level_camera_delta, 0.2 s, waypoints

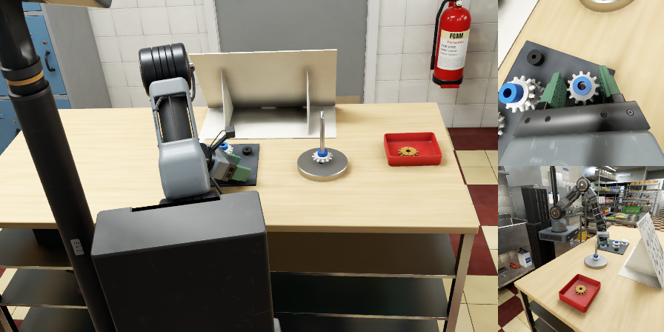R -97 875 1239, 74 57 37, 44 1 -90, 55. Base. Camera 1747, -5 57 82, 100 8 0

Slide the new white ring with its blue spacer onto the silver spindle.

R500487500500500500491 B500500500
